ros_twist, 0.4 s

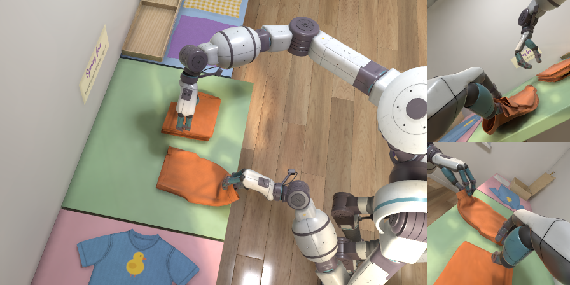R 856 -119 875, 0 0 -100, 9 100 0, 29, tips 21 33 154, 30 83 154, 6 83 155. L 658 84 829, 74 0 -68, -68 -1 -74, 0, tips 19 -47 154, 29 -66 156, 6 -65 155. Base. Camera 654 874 2389, 5 -52 -85, -98 -19 6

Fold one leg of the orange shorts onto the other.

right_twist: {linear: {x: 0.000, y: 0.000, z: 0.000}, angular: {x: 0.00, y: 0.00, z: 0.00}}
right_gripper: {position: 0.030}
right_thumb: {thumb_x: 0.000, thumb_y: 0.000, thumb_z: 0.000}
right_index: {index_x: 0.000, index_y: 0.000, index_z: 0.000}
right_middle: {middle_x: 0.000, middle_y: 0.000, middle_z: 0.000}
left_twist: {linear: {x: 0.048, y: -0.001, z: 0.051}, angular: {x: -0.01, y: 0.35, z: -0.01}}
left_gripper: {position: 0.000}
left_thumb: {thumb_x: 0.000, thumb_y: 0.000, thumb_z: 0.000}
left_index: {index_x: 0.000, index_y: 0.000, index_z: 0.000}
left_middle: {middle_x: 0.000, middle_y: 0.000, middle_z: 0.000}
cmd_vel: {linear: {x: 0.000, y: 0.000}, angular: {z: 0.000}}
